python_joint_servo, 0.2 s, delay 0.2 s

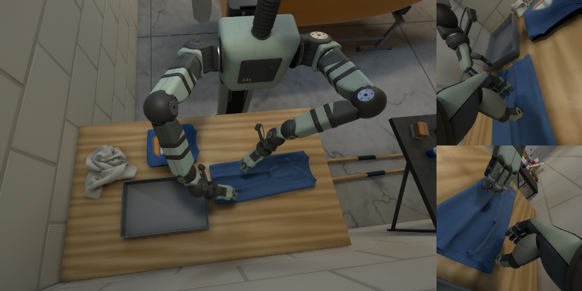R joints 116 25 15 90 -15 -29 -88, 516 -159 86, 0 1 -100, 17 99 1, 44, tips 13 11 104, 18 67 105, 3 68 105, -11 68 102. L joints 110 13 52 117 25 19 -52, 395 -40 88, -4 3 -100, -54 84 5, 38, tips 12 -14 104, 18 -65 106, 3 -65 106, -11 -65 102. Torso joints 754. Base. Camera 636 -225 982, -35 7 -94, 11 99 3
right.servo_j([2.030, 0.431, 0.262, 1.562, -0.260, -0.515, -1.536])
right.gripper.move(0.044)
right.move_thumb(0.013, 0.011, 0.104)
right.move_index(0.018, 0.067, 0.105)
right.move_middle(0.003, 0.068, 0.105)
right.move_ring(-0.011, 0.068, 0.102)
left.servo_j([1.911, 0.220, 0.914, 2.050, 0.444, 0.334, -0.902])
left.gripper.move(0.038)
left.move_thumb(0.012, -0.014, 0.104)
left.move_index(0.018, -0.065, 0.106)
left.move_middle(0.003, -0.065, 0.106)
left.move_ring(-0.011, -0.065, 0.102)
torso.move(0.754)
base.move(0.000, 0.000, 0.000)

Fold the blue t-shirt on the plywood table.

right.servo_j([1.983, 0.414, 0.264, 1.472, -0.297, -0.613, -1.585])
right.move_index(0.018, 0.068, 0.105)
right.move_middle(0.003, 0.067, 0.105)
left.servo_j([1.868, 0.108, 0.929, 1.889, 0.336, 0.165, -1.131])
left.gripper.move(0.042)
left.move_thumb(0.013, -0.012, 0.104)
left.move_index(0.018, -0.067, 0.106)
left.move_middle(0.003, -0.067, 0.106)
left.move_ring(-0.011, -0.068, 0.102)
